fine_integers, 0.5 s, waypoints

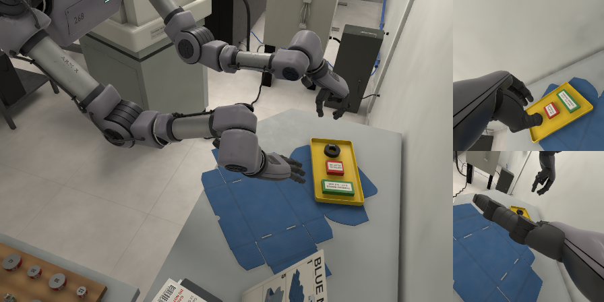R 611 -150 1019, 0 0 -100, 53 85 0, 96, tips 120 30 46, 30 139 102, 5 153 102, -20 140 102, -43 116 92. L 709 156 1051, 0 0 -100, -96 -27 0, 27, tips 15 -26 125, 22 -68 125, 5 -68 125, -11 -40 66, -27 -38 60. Base. Camera 719 -696 1695, -25 66 -71, 93 37 1
61138,-15045,101883,-8725,-30169,-1,9600,11984,3018,4627,2979,13935,10159,500,15343,10176,-1959,14010,10222,-4292,11623,9227,70940,15597,105125,-25058,18897,37,2690,1515,-2592,12463,2233,-6778,12534,500,-6787,12521,-1131,-4019,6642,-2706,-3772,5989,0,0,0

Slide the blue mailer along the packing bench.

61128,-15050,90054,-8722,-30169,2,9600,11983,3020,4615,2971,13935,10158,500,15315,10192,-1983,14017,10214,-4432,12125,8532,70925,15596,93331,-25057,18892,31,2651,1522,-2599,12465,2227,-6769,12492,500,-6765,12528,-1132,-4019,6652,-2707,-3771,5997,7,1,0
